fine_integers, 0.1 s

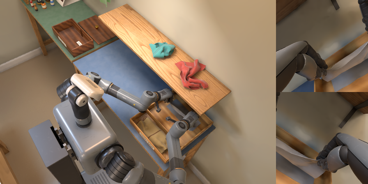R 650 -127 970, 41 11 -91, 91 9 42, 0, tips 15 41 123, 24 49 125, 6 49 126, -13 47 121. L 635 47 967, 41 -8 -91, -91 1 -41, 0, tips 13 -37 124, 24 -50 125, 6 -51 125, -13 -47 121. Base. Camera -72 -475 2259, 36 44 -82, 81 -58 5
65025,-12722,96997,19080,21303,5314,0,1506,4096,12270,2366,4933,12458,560,4915,12619,-1259,4740,12111,63479,4718,96687,-19951,20427,-5154,0,1335,-3730,12394,2369,-4966,12467,560,-5150,12502,-1258,-4732,12131,0,0,0

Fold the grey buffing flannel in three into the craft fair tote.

64836,-12779,96873,19184,21380,5286,0,2131,7092,10734,2163,2896,11441,560,3780,11846,-1268,4735,12113,63181,4718,96569,-19949,20428,-5158,0,2017,-6559,11236,2185,-3249,11726,560,-4310,12087,-1220,-4814,12129,5,0,1
